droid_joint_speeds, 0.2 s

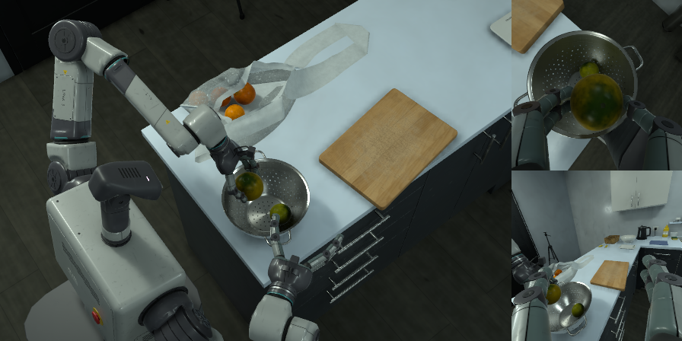R joints 33 41 42 141 -94 81 -81, 422 -269 374, 84 54 -7, 53 -84 -6, 126, tips 0 -75 146, 12 73 147, -12 73 147. L joints -24 141 67 136 118 -47 127, 443 -5 192, 20 -43 -88, -79 -60 11, 67, tips 0 44 145, 12 -40 146, -12 -41 146. Torso joints 179. Camera -11 -750 1722, 28 43 -86, 80 -59 -4

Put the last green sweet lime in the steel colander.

[0.00, 0.11, -0.04, 0.05, -0.07, 0.07, 0.26, 0.13, 0.000, 0.046, 0.000, 0.000, -0.046, 0.000, 0.000, -0.046, 0.000, -0.32, -0.02, -0.08, 0.16, -0.56, 0.12, 0.29, 0.59, 0.000, 0.000, 0.000, 0.000, 0.000, 0.000, 0.000, 0.000, 0.000, 0.004]
